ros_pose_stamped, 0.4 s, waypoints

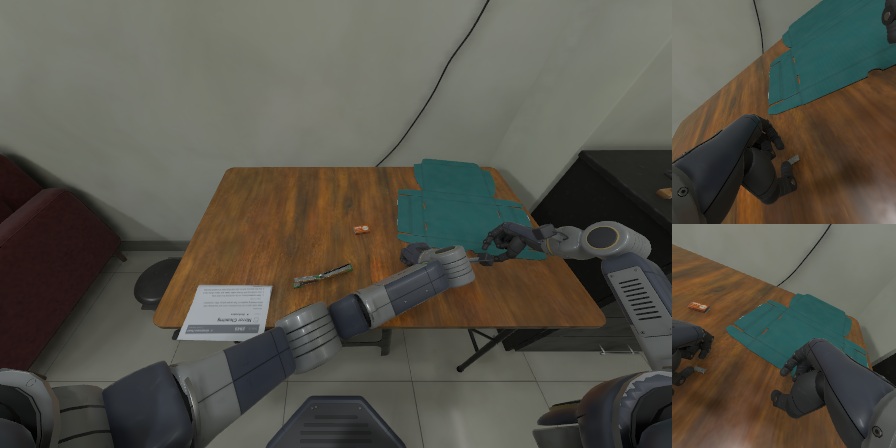R 490 -412 103, 0 35 -94, 100 0 0, 13, tips 15 27 124, 15 67 125, 6 43 74, -10 40 66, -21 39 60. L 486 -239 22, 1 -3 -100, -99 -11 -1, 10, tips 18 -29 106, 18 -65 108, 6 -43 74, -10 -40 66, -22 -39 59. Base. Head 0 48. Camera 112 -3 640, 67 0 -74, 0 -100 0
right_pose: {position: {x: 0.4901, y: -0.4117, z: 0.1034}, orientation: {x: -0.696, y: -0.696, z: -0.126, w: 0.124}}
right_gripper: {position: 0.0129}
right_thumb: {thumb_x: 0.0152, thumb_y: 0.0270, thumb_z: 0.1238}
right_index: {index_x: 0.0149, index_y: 0.0666, index_z: 0.1252}
right_middle: {middle_x: 0.0064, middle_y: 0.0433, middle_z: 0.0741}
right_ring: {ring_x: -0.0098, ring_y: 0.0402, ring_z: 0.0658}
right_little: {little_x: -0.0215, little_y: 0.0392, little_z: 0.0595}
left_pose: {position: {x: 0.4862, y: -0.2387, z: 0.0224}, orientation: {x: 0.744, y: -0.668, z: 0.015, w: 0.009}}
left_gripper: {position: 0.0095}
left_thumb: {thumb_x: 0.0176, thumb_y: -0.0294, thumb_z: 0.1064}
left_index: {index_x: 0.0177, index_y: -0.0647, index_z: 0.1077}
left_middle: {middle_x: 0.0064, middle_y: -0.0432, middle_z: 0.0737}
left_ring: {ring_x: -0.0103, ring_y: -0.0405, ring_z: 0.0656}
left_little: {little_x: -0.0216, little_y: -0.0393, little_z: 0.0591}
base: {forward: 0.0000, left: 0.0000, turn_left: 0.000}
head: {pan: 0.001, tilt: 0.838}

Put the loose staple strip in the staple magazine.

right_pose: {position: {x: 0.4901, y: -0.4117, z: 0.1035}, orientation: {x: -0.696, y: -0.696, z: -0.126, w: 0.124}}
right_gripper: {position: 0.0128}
right_thumb: {thumb_x: 0.0153, thumb_y: 0.0269, thumb_z: 0.1238}
right_index: {index_x: 0.0151, index_y: 0.0663, index_z: 0.1253}
right_middle: {middle_x: 0.0063, middle_y: 0.0436, middle_z: 0.0738}
right_ring: {ring_x: -0.0098, ring_y: 0.0406, ring_z: 0.0653}
right_little: {little_x: -0.0212, little_y: 0.0393, little_z: 0.0590}
left_pose: {position: {x: 0.4859, y: -0.2381, z: -0.0095}, orientation: {x: 0.747, y: -0.665, z: 0.014, w: 0.009}}
left_thumb: {thumb_x: 0.0173, thumb_y: -0.0302, thumb_z: 0.1060}
left_index: {index_x: 0.0176, index_y: -0.0645, index_z: 0.1076}
left_middle: {middle_x: 0.0064, middle_y: -0.0433, middle_z: 0.0739}
left_ring: {ring_x: -0.0104, ring_y: -0.0407, ring_z: 0.0656}
left_little: {little_x: -0.0213, little_y: -0.0394, little_z: 0.0588}
head: {pan: -0.002, tilt: 0.839}
